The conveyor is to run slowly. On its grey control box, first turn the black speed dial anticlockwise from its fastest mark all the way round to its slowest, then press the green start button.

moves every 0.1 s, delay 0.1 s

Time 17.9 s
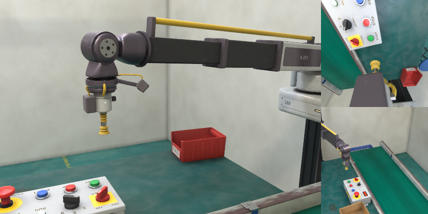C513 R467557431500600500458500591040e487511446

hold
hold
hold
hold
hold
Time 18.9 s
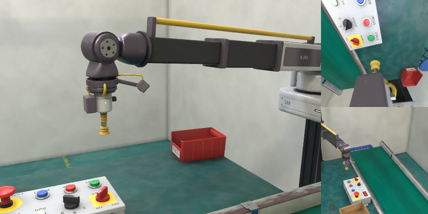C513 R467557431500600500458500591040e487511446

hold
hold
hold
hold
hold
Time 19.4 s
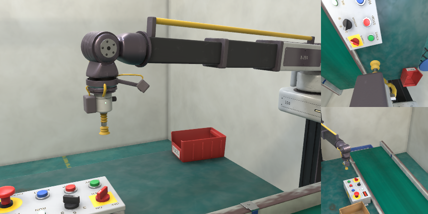C513 R467557431500600500458500591040e487511446

done
